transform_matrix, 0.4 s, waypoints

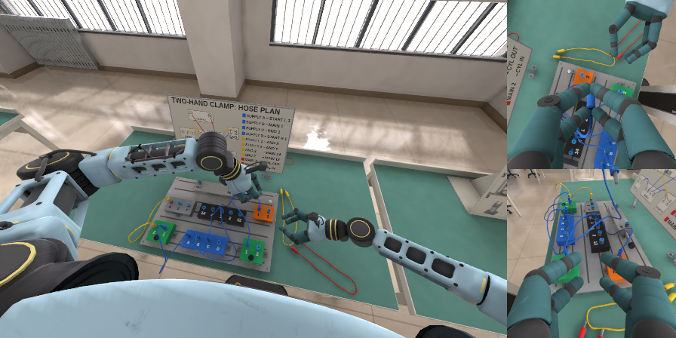R 334 -64 176, 9 86 -50, 99 -12 -1, 22, tips 19 -19 131, 19 19 131, -19 19 131, -19 -19 131. L 380 61 286, 10 -41 -91, -96 -26 1, 0, tips 18 4 132, 19 -7 133, -19 -9 132, -19 8 132. Base. Camera 125 13 767, 58 11 -81, 18 -98 0
right matrix: 0.066 0.993 0.095 0.334 0.499 -0.115 0.859 -0.064 0.864 -0.010 -0.503 0.176; gripper: 0.022; thumb: 0.019 -0.019 0.131; index: 0.019 0.019 0.131; middle: -0.019 0.019 0.131; ring: -0.019 -0.019 0.131
left matrix: 0.244 -0.964 0.103 0.380 -0.874 -0.265 -0.407 0.061 0.420 0.009 -0.908 0.286; gripper: 0.000; thumb: 0.018 0.004 0.132; index: 0.019 -0.007 0.133; middle: -0.019 -0.009 0.132; ring: -0.019 0.008 0.132
base: 0.000 0.000 0.000

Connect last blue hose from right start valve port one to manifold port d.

right matrix: 0.049 0.990 0.135 0.316 0.349 -0.143 0.926 -0.082 0.936 0.002 -0.352 0.139; index: 0.019 0.020 0.131
left matrix: 0.760 -0.644 0.085 0.350 -0.639 -0.765 -0.078 0.099 0.116 0.005 -0.993 0.245; gripper: 0.001; thumb: 0.018 -0.005 0.128; index: 0.019 0.005 0.127; middle: -0.019 0.002 0.127; ring: -0.019 -0.004 0.127
